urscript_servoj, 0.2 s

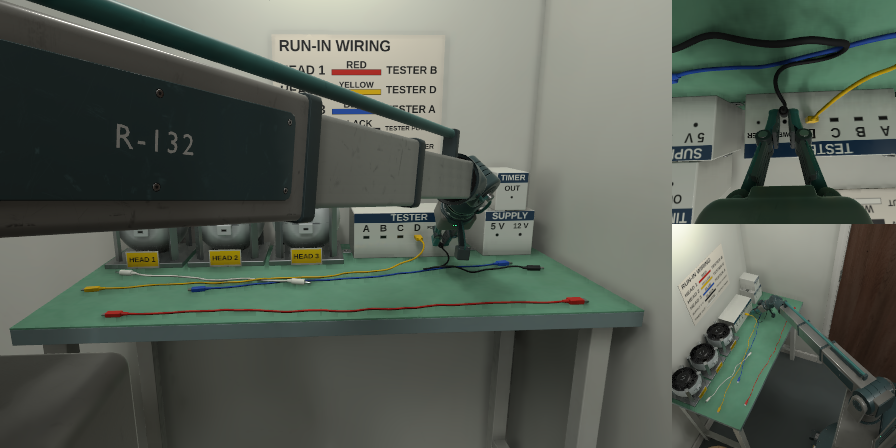R joints 38 82 196 196 39 -47 -56, 889 -512 59, 75 1 -66, -1 100 1, 11. Torso joints 591. Base. Camera -69 -225 313, 97 -5 -22, -5 -100 -1
servoj([0.6553, 1.4277, 0.196, 0.196, 0.6828, -0.8255, -0.9764])
rq_move(227)
set_torso([0.591])
set_base([0.000, 0.000, 0.0000])

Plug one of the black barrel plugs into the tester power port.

servoj([0.6541, 1.4306, 0.196, 0.196, 0.6799, -0.8208, -0.9784])
rq_move(255)
set_base([0.000, 0.000, 0.0003])
